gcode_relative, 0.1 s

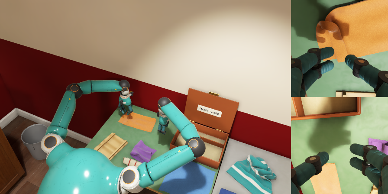R 535 -221 158, 17 0 -99, -99 4 -17, 30, tips 0 -24 146, 12 23 146, -12 23 147. L 617 91 85, 2 0 -100, -21 -98 0, 16, tips 0 17 145, 12 -16 146, -12 -16 147. Base. Camera -461 -559 1336, 68 32 -66, 43 -90 0

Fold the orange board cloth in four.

T1 G91 G1 X-6.2 Y-6.1 Z2.7 A0.1 B-0.1 C0.0 S30.2
T2 G91 G1 X-2.9 Y-0.3 Z-1.0 A-0.1 B0.1 C3.0 S16.3
